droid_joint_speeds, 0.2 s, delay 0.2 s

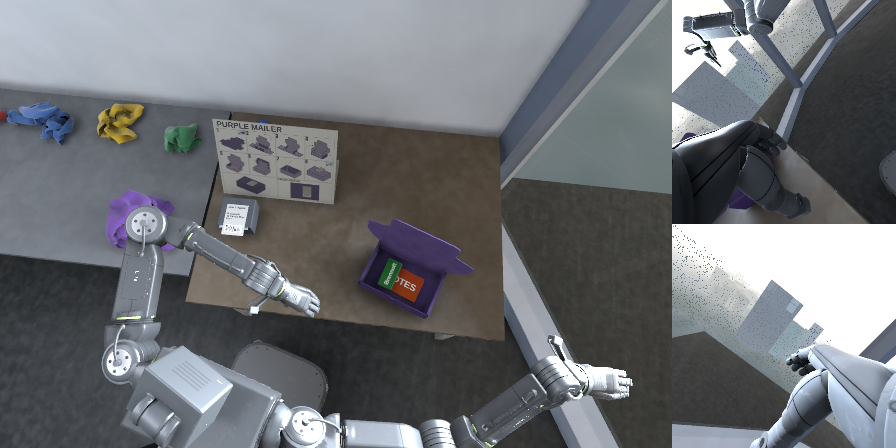R joints 48 73 -5 63 19 -73 44, 448 -790 387, 21 -34 -92, 23 -90 38, 81, tips 13 -14 101, 18 93 102, 4 93 103, -11 94 101, -23 92 83. L joints 100 25 -102 123 88 -42 10, 343 -73 233, 0 0 -100, 0 100 0, 62, tips 13 -2 105, 18 -76 105, 3 -76 105, -11 -77 102, -23 -78 91. Torso joints 737. Base. Camera 222 -240 1374, 32 14 -94, 38 -93 -1

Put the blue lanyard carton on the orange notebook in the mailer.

[0.04, -0.02, -0.03, -0.04, -0.02, 0.02, -0.02, 0.00, 0.000, 0.000, 0.000, 0.000, 0.000, 0.000, 0.000, 0.000, 0.000, 0.000, 0.000, 0.000, 0.000, 0.000, 0.000, -0.01, -0.01, 0.00, -0.03, 0.02, 0.00, -0.03, 0.23, 0.000, 0.000, 0.000, 0.000, 0.000, 0.000, 0.000, 0.000, 0.000, 0.000, 0.000, 0.000, 0.000, 0.000, 0.000, 0.000, -0.120, 0.078, 0.07]
